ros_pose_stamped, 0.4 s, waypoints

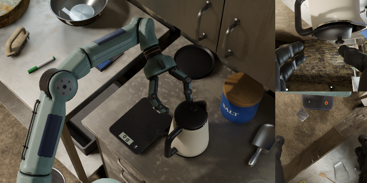R 363 64 432, 0 0 -100, 0 100 0, 152, tips 0 -92 177, 15 90 178, -15 90 178. L 538 572 255, 39 -77 -50, 89 45 -1, 74, tips 0 49 177, 15 -47 178, -15 -47 178. Camera 460 -200 1505, -4 55 -83, 100 -1 -5
right_pose: {position: {x: 0.3631, y: 0.0635, z: 0.4323}, orientation: {x: 0.000, y: 1.000, z: 0.000, w: 0.000}}
right_gripper: {position: 0.1523}
right_thumb: {thumb_x: 0.0000, thumb_y: -0.0918, thumb_z: 0.1767}
right_index: {index_x: 0.0152, index_y: 0.0901, index_z: 0.1782}
right_middle: {middle_x: -0.0152, middle_y: 0.0901, middle_z: 0.1782}
left_pose: {position: {x: 0.5380, y: 0.5718, z: 0.2546}, orientation: {x: 0.452, y: 0.739, z: -0.263, w: 0.424}}
left_gripper: {position: 0.0736}
left_thumb: {thumb_x: 0.0000, thumb_y: 0.0489, thumb_z: 0.1768}
left_index: {index_x: 0.0152, index_y: -0.0473, index_z: 0.1781}
left_middle: {middle_x: -0.0152, middle_y: -0.0473, middle_z: 0.1781}

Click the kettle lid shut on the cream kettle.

right_pose: {position: {x: 0.3629, y: 0.0629, z: 0.4325}, orientation: {x: 0.000, y: 1.000, z: 0.000, w: 0.000}}
left_pose: {position: {x: 0.5432, y: 0.5770, z: 0.2237}, orientation: {x: 0.451, y: 0.740, z: -0.260, w: 0.426}}
left_gripper: {position: 0.0733}
left_thumb: {thumb_x: 0.0000, thumb_y: 0.0487, thumb_z: 0.1768}
left_index: {index_x: 0.0152, index_y: -0.0471, index_z: 0.1782}
left_middle: {middle_x: -0.0152, middle_y: -0.0471, middle_z: 0.1782}
